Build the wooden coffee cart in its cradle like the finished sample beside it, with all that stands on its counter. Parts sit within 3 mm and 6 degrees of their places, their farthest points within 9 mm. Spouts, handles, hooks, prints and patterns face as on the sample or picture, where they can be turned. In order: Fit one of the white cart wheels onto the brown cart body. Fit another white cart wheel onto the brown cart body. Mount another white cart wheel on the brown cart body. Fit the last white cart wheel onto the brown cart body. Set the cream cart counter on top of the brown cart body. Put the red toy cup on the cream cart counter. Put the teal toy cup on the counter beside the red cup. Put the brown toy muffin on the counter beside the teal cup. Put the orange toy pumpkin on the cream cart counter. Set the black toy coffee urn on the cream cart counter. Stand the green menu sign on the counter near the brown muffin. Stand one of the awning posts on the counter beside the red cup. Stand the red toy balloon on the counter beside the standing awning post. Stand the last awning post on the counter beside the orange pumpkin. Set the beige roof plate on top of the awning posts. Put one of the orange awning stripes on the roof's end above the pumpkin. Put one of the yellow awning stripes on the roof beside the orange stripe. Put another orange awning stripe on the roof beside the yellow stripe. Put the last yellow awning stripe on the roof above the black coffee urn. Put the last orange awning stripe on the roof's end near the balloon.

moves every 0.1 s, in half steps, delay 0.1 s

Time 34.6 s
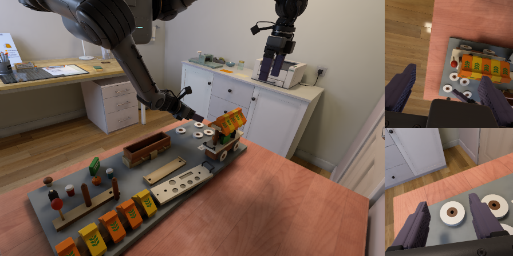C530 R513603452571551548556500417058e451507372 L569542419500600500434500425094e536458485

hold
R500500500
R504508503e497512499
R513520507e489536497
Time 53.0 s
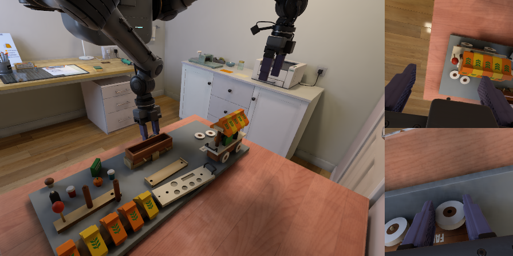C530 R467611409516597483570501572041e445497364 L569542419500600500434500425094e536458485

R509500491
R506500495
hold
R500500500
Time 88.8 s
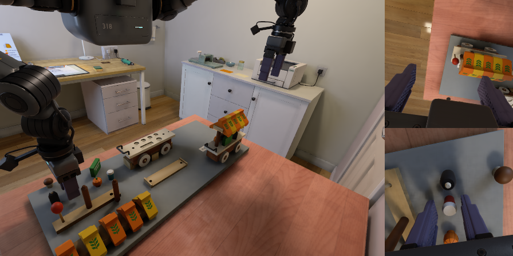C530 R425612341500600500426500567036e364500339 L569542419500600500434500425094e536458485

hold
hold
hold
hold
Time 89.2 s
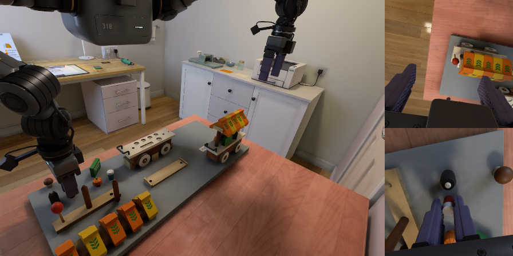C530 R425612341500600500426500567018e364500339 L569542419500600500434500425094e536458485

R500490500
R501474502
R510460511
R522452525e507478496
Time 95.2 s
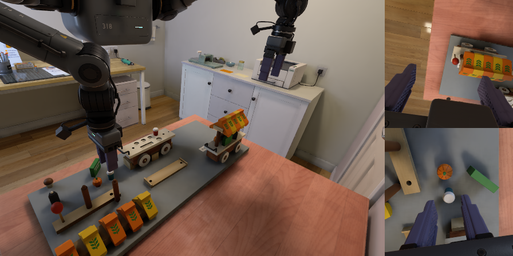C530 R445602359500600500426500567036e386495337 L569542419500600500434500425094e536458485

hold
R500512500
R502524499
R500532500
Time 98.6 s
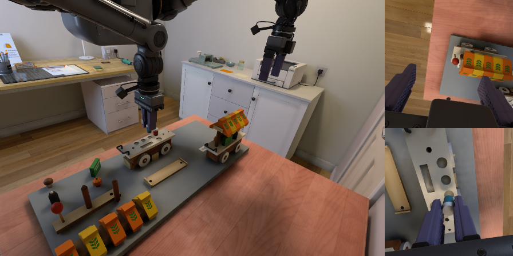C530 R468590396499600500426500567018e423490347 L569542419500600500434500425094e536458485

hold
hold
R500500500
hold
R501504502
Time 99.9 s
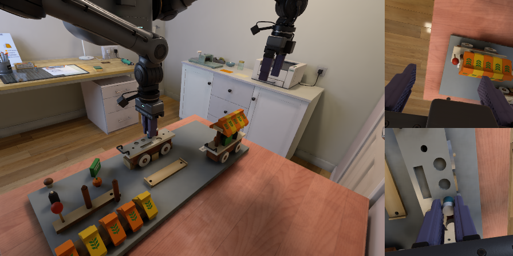C530 R468596396500600500426500567018e424494347 L569542419500600500434500425094e536458485

R500504500500500500509
hold
hold
hold
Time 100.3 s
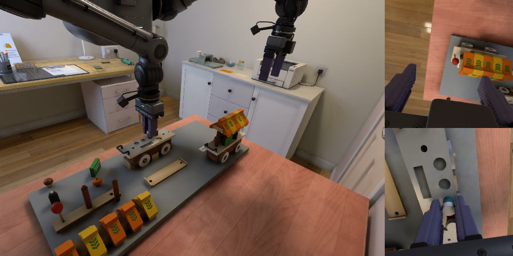C530 R468596396500600500426500567028e424494347 L569542419500600500434500425094e536458485

hold
hold
R500486500
R499468498500500500511
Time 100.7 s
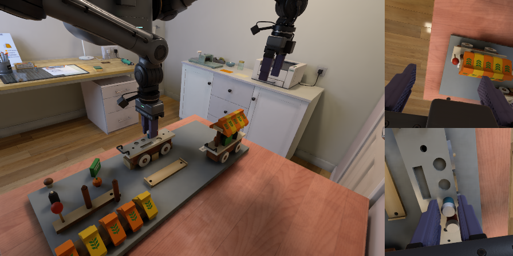C530 R468596396500600500426500567027e424495348 L569542419500600500434500425094e536458485

R487462489
R470466477
R446480461
R427496446e411486467
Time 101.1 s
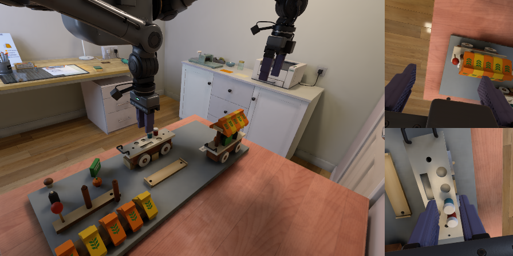C530 R463589393500600500426500567038e419490345 L569541419500600500434500425094e536458485

R415508436
R415510436
R413510437
R414512439
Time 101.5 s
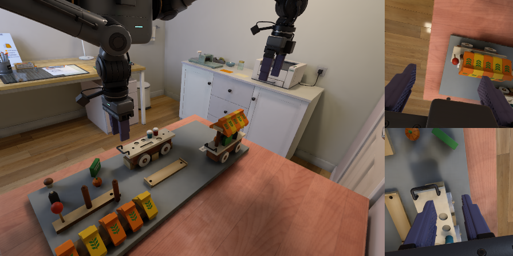C530 R445590379500600500426500567038e397489338 L569542419500600500434500425094e536458485

R418518437
R418524437e388512511
R419528439e388510520
R419530440e391520525
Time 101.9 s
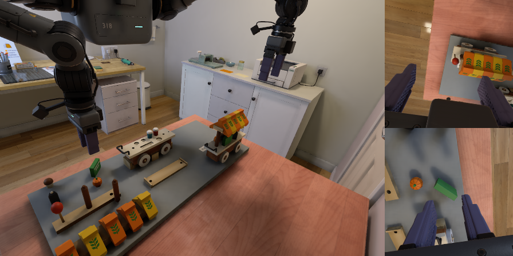C530 R425595363500600500426500567038e364492339 L569542419500600500434500425094e536458485

R419532440e396526534
R419530440
R434524451
R453516466
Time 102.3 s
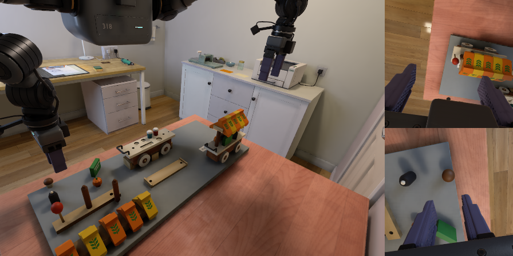C530 R408602350500600500426500567038e344497346 L569542419500600500434500425094e536458485

R476508481
R492504493
hold
hold
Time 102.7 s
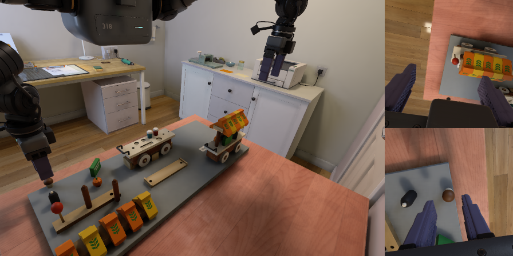C530 R405603348500600500426500567038e341497348 L569542419500600500434500425094e536458485

R502514499
R502528499
R502534499
R500536500
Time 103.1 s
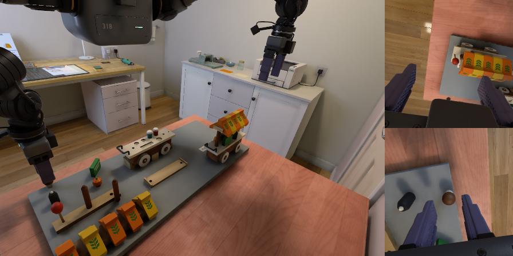C530 R405607348500600500426500567038e343498347 L569542419500600500434500425094e536458485

R500534500
R500528500
R500516500
R500504500
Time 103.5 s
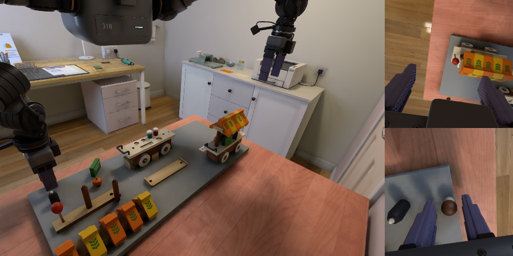C530 R405614348500600500426500567038e346500345 L569542419500600500434500425094e536458485

hold
R502498499500502500461
R500500500
hold
hold
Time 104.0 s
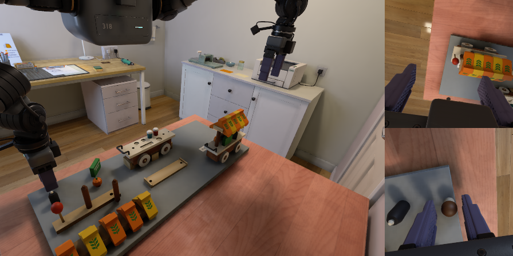C530 R405614348500600500426500567038e346500345 L569542419500600500434500425094e536458485

hold
hold
R500498500
R503484501
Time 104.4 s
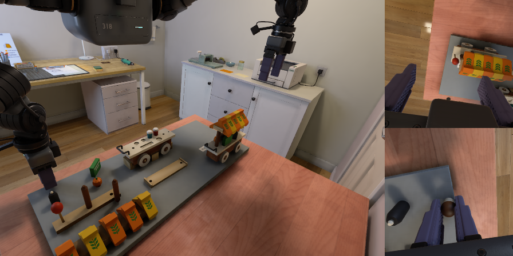C530 R405614348500600500426500567020e346500345 L569542419500600500434500425094e536458485

R506468503
R514460511
R526458520
R549458533
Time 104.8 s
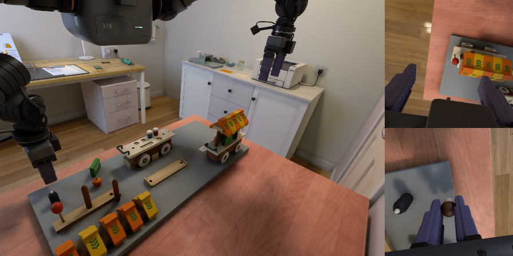C530 R407608349500600500426500568020e345498346 L569542419500600500434500425094e536458485

R565460547
R575460553500498500500
R575460553
R572460553
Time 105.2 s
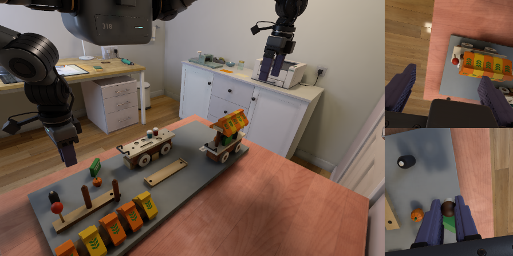C530 R420599359500600500426500567020e357497341 L569542419500600500434500425094e536458485

R573462554
R576466555
R579470556e609478493 Le500500500
R579478556e618466502
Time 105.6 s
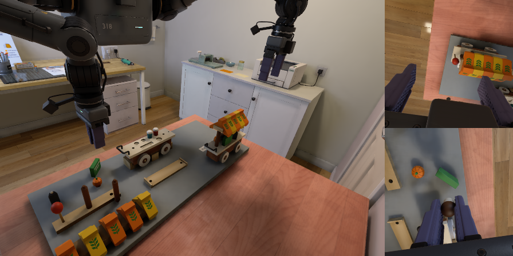C530 R436590371500600500426500567020e377495337 L569542419500600500434500425094e536458485

R580486558e618472511
R580492558e611488519
R578496554e600498523
R562514545e579510522
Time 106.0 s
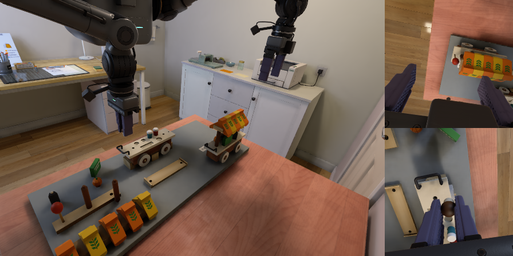C530 R453587384500600500426500567020e403489339 L569542419500600500434500425094e536458485

R543532532
R520542517
R506538503
R499524498
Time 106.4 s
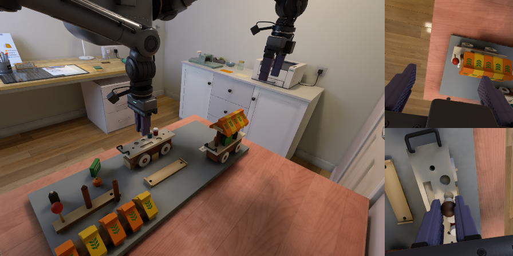C530 R463592391499600500426500567020e416493344 L569542419500600500434500425094e536458485

R499508498
hold
hold
R500504500
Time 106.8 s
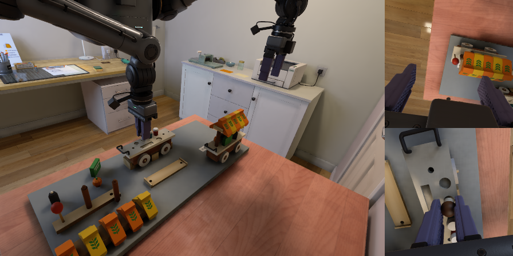C530 R463596391500600500426500567020e417495344 L569542419500600500434500425094e536458485

R500508500
R500514500
R500516500
hold
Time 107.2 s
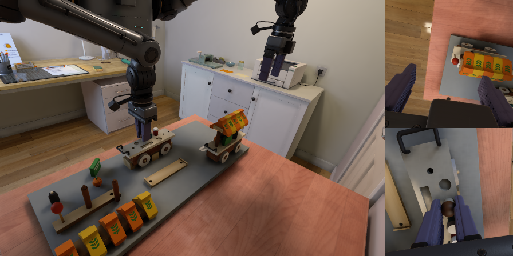C530 R463598391500600500426500567020e417497344 L569542419500600500434500425094e536458485

R500504500
hold
hold
R500504500500500500510
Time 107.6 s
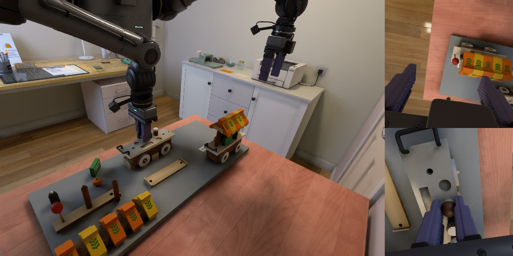C530 R463598391500600500426500567020e417497344 L569542419500600500434500425094e536458485

R500504500500500500509
hold
hold
hold
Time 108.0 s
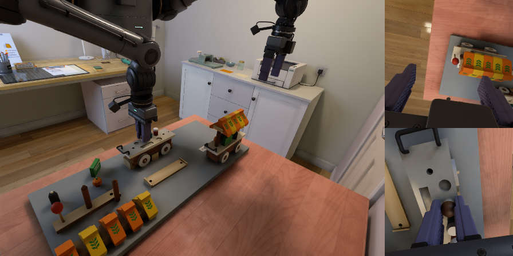C530 R463598391500600500426500567026e417497344 L569542419500600500434500425094e536458485

hold
R500490500
R500476500
R495462494
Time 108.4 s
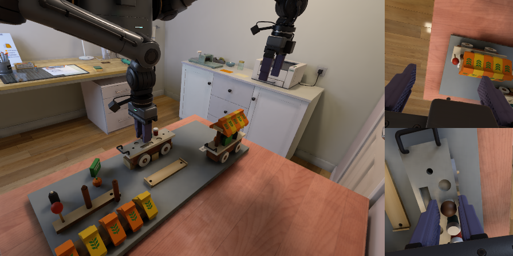C530 R463597391500600500426500567029e417497344 L569542419500600500434500425094e536458485

R487452480
R473462460500500500511e447466480
R457488439
R448504426
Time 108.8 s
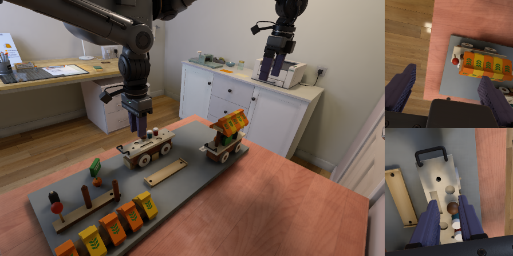C530 R459589384500600500426500567029e410491341 L569541419500600500434500425094e536458485

R446508422
R448514421
R450524425
R451534428e431508497
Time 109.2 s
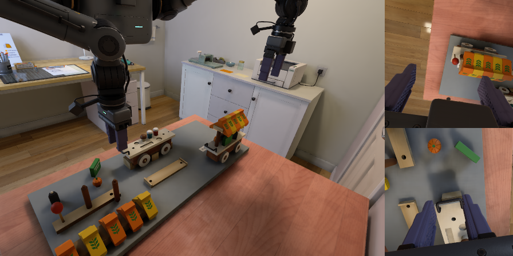C530 R448592367500600500426500567040e391491337 L569542419500600500434500425094e536458485

R455544435e448514500
R462544445e460514501
R473534462
R485518476
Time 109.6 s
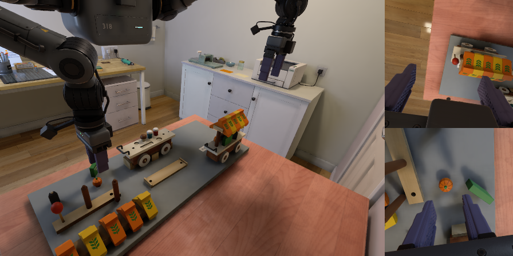C530 R439601354500600500426500567040e378494337 L569542419500600500434500425094e536458485

R493508490
hold
hold
hold
hold
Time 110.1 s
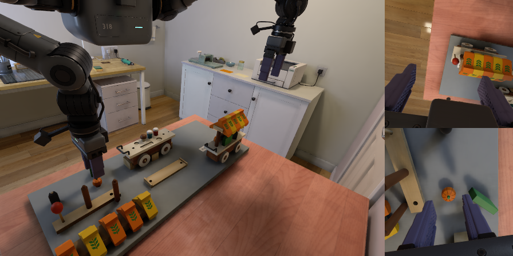C530 R437602352500600500426500567040e376495337 L569542419500600500434500425094e536458485

R500498500
hold
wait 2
R500516500
R499532498
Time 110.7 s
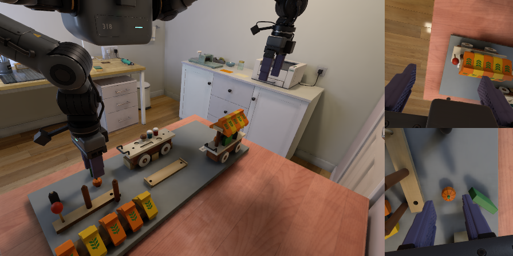C530 R438602352500600500426500567040e376495337 L569542419500600500434500425094e536458485

R500540500
R500540500
R500536500
R500530500
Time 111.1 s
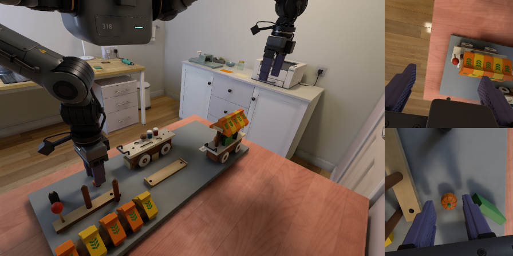C530 R437611352500600500426500567040e379500337 L569542419500600500434500425094e536458485

R500518500
hold
hold
R499500498500502500460
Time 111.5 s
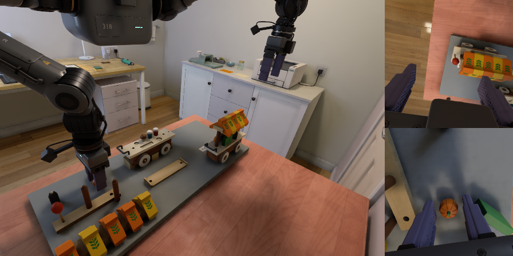C530 R438614352500600500426500567040e380501337 L569542419500600500434500425094e536458485

hold
R500500500
hold
hold
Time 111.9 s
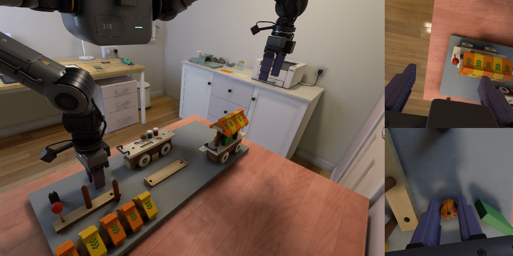C530 R437614352500600500426500567024e379501337 L569542419500600500434500425094e536458485

hold
R500496500
R500480500
R503460501
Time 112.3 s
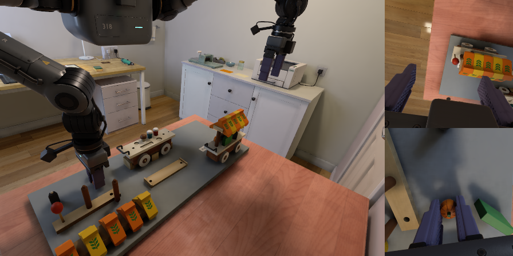C530 R437614352500600500426500567022e379501337 L569542419500600500434500425094e536458485

R508438512e497468499
R516424526
R529424543
R540432560
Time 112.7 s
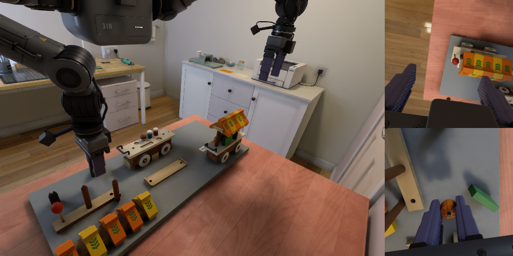C530 R439601354500600500426500567022e378495337 L569541419500600500434500425094e536458485

R547446573
R550460580e579482504
R555476584e592482508
R554488582
